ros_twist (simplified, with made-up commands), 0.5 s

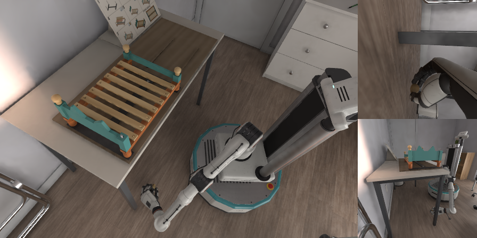R 591 157 63, -20 -80 -57, 94 -32 13, 25, tips 21 41 177, 35 87 179, 9 87 178, -14 58 87, -31 57 78. Base. Camera 519 536 1617, -6 -54 -84, -100 0 8

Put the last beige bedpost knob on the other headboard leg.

twist: {linear: {x: -0.001, y: 0.000, z: 0.099}, angular: {x: 0.00, y: 0.00, z: 0.00}}
gripper: {position: 0.010}
thumb: {thumb_x: 0.000, thumb_y: 0.000, thumb_z: 0.000}
index: {index_x: 0.000, index_y: 0.000, index_z: 0.000}
middle: {middle_x: 0.000, middle_y: 0.000, middle_z: 0.000}
ring: {ring_x: 0.000, ring_y: 0.000, ring_z: 0.000}
little: {little_x: 0.000, little_y: 0.000, little_z: 0.000}
cmd_vel: {linear: {x: 0.000, y: 0.000}, angular: {z: 0.000}}
